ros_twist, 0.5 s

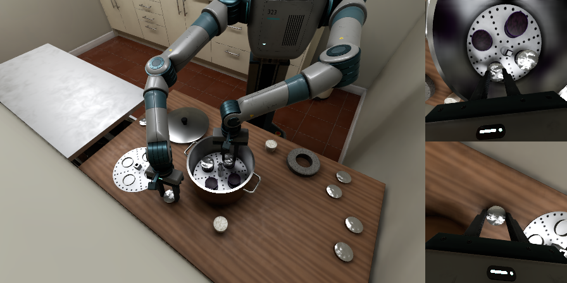R 787 -396 817, 17 -3 -99, -18 -98 0, 57. L 606 -172 880, 1 0 -100, 8 -100 0, 36. Base. Camera 1054 -147 1586, -59 -12 -80, -16 99 -4

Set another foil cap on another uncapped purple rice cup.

right_twist: {linear: {x: 0.002, y: -0.001, z: 0.054}, angular: {x: 0.00, y: 0.00, z: 0.00}}
right_gripper: {position: 0.055}
left_twist: {linear: {x: 0.006, y: 0.002, z: 0.081}, angular: {x: 0.00, y: 0.00, z: 0.00}}
left_gripper: {position: 0.036}
cmd_vel: {linear: {x: 0.000, y: 0.000}, angular: {z: 0.000}}
